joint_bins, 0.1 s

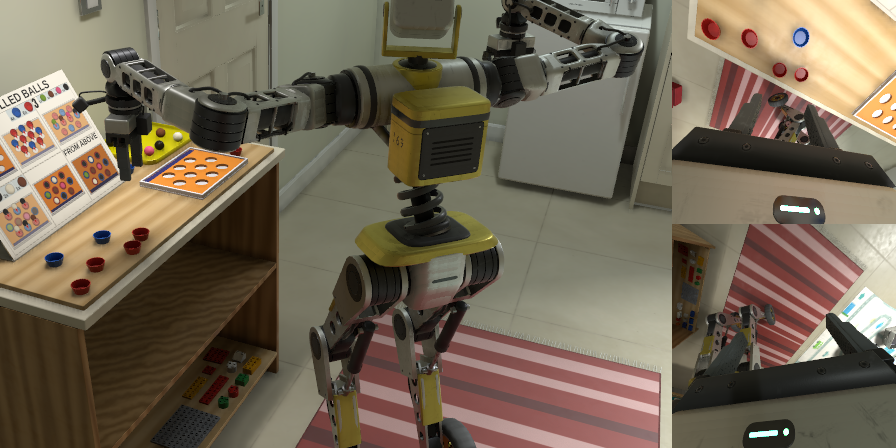R joints 47 101 -25 124 -71 104 -150, 279 -395 244, 0 0 -100, 0 -100 0, 110. L joints 77 131 -71 109 -79 95 -138, 140 574 201, 0 0 -100, 88 -47 0, 60. Torso joints 378. Base. Camera -1310 759 851, 80 -35 -48, -38 -92 4

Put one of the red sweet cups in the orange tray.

128 128 128 128 128 128 128 255 129 128 114 128 123 116 126 99 128 128 128 128
